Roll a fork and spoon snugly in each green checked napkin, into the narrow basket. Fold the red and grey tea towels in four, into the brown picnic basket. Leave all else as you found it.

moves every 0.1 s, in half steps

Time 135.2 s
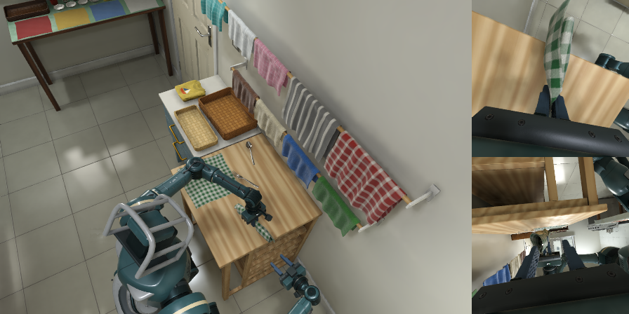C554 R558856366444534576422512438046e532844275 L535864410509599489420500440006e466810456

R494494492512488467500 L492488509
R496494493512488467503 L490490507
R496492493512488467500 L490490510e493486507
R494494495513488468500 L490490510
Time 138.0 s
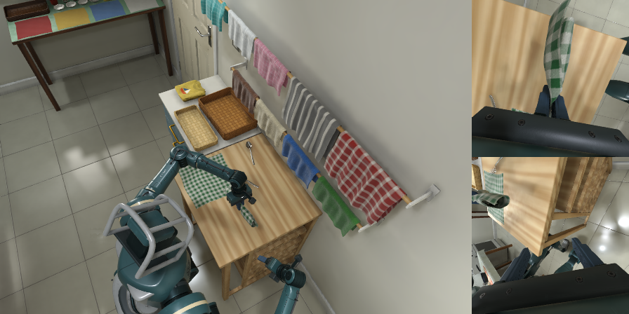C554 R546851359464580548574556462082e535837271 L517852426507599488414500449006e447805468

R490500499505474472500 L485494516500504500500
R489500498505474472503 L484496517500504500500
R489500498505474472500 L482496516
R489500498503476473503 L481496518501504501500
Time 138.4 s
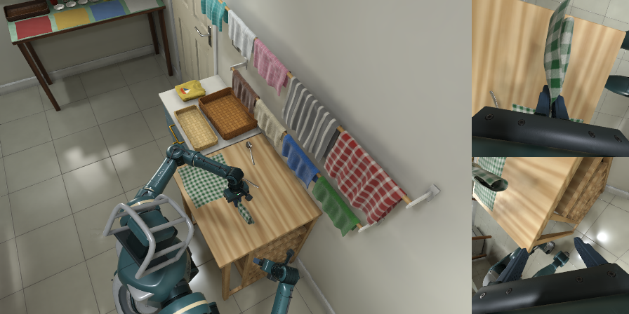C554 R543851359473585545590540480090e535836271 L514851429507599488412500452006e443805470

R486502498498474476500 L479496522
R482504496491470480504 L478498526
R477508495485468483500 L474498530
R474512495483468484503 L470498535e458492513
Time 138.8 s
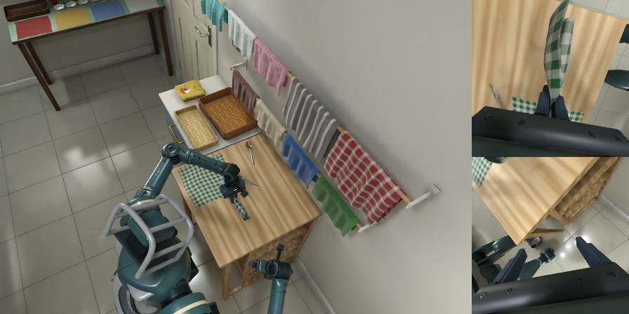C554 R540852358478591535597524498097e536835273 L509850435507599488412500453006e437805472

R473514497484470482500 L467496538e455492513
R470514497484470482503e512482522 L467496541
R472514495484470482500e515470517 L467498541
R473514497484468482504e518464519 L467498541
